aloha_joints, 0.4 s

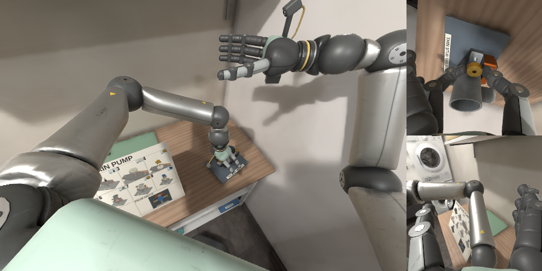R joints 63 14 -18 100 -78 21 160, 474 86 603, -23 97 -7, 97 23 -2, 126, tips 0 -75 145, 23 74 147, 0 74 147, -23 74 147. L joints 86 24 -106 102 -67 -17 54, 519 61 114, 19 -8 -98, 37 93 0, 21, tips 0 21 145, 23 -91 138, 0 -18 147, -23 -90 139. Torso joints 837. Base. Camera 130 24 740, 62 21 -76, 32 -95 0
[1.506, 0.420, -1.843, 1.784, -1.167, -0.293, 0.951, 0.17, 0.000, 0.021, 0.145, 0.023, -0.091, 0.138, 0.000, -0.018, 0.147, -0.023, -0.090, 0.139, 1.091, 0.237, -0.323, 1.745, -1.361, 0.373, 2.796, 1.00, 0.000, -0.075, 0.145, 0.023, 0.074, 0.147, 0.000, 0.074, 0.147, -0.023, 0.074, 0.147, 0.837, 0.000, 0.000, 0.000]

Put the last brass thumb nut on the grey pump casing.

[1.474, 0.417, -1.858, 1.753, -1.135, -0.315, 0.918, 0.05, 0.000, 0.018, 0.144, 0.023, -0.090, 0.138, 0.000, -0.012, 0.145, -0.023, -0.090, 0.138, 1.091, 0.237, -0.323, 1.745, -1.361, 0.373, 2.796, 1.00, 0.000, -0.075, 0.145, 0.023, 0.074, 0.147, 0.000, 0.074, 0.147, -0.023, 0.074, 0.147, 0.837, 0.000, 0.000, 0.000]
